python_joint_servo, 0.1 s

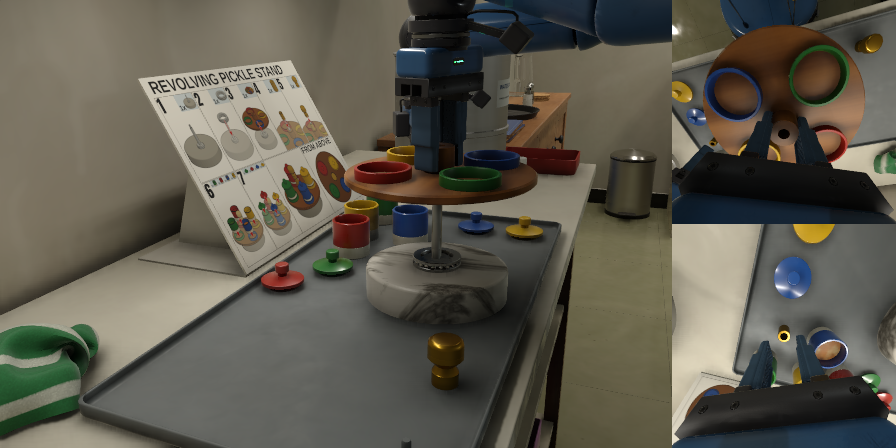R joints 3 21 64 0 -85 -33, 559 -244 82, 0 0 -100, -50 87 0, 35. L joints -29 14 91 0 -106 5, 465 0 177, -1 -1 -100, 41 91 -1, 33. Torso joints 830. Base. Camera 272 687 324, 41 -86 -30, -91 -42 -3
right.servo_j([0.058, 0.374, 1.109, -0.002, -1.487, -0.579])
right.gripper.move(0.035)
left.servo_j([-0.508, 0.250, 1.591, 0.007, -1.841, 0.090])
left.gripper.move(0.033)
torso.move(0.830)
base.move(0.000, 0.000, 0.000)

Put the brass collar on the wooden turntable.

right.servo_j([0.059, 0.373, 1.103, -0.002, -1.479, -0.580])
left.servo_j([-0.509, 0.248, 1.591, 0.007, -1.841, 0.091])
left.gripper.move(0.023)
